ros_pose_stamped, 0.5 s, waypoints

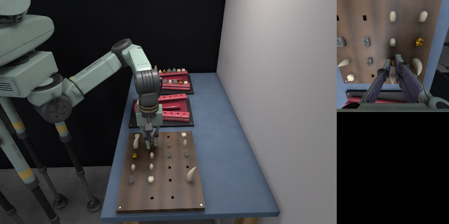R 623 -60 26, 1 0 -100, -99 -17 -1, 11. Camera 770 -622 584, -12 80 -59, 99 14 -1
pose: {position: {x: 0.6227, y: -0.0603, z: 0.0255}, orientation: {x: -0.764, y: 0.645, z: -0.001, w: 0.003}}
gripper: {position: 0.0109}

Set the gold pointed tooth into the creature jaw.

pose: {position: {x: 0.6203, y: -0.0316, z: 0.0918}, orientation: {x: -0.717, y: 0.697, z: 0.000, w: 0.000}}
gripper: {position: 0.0001}
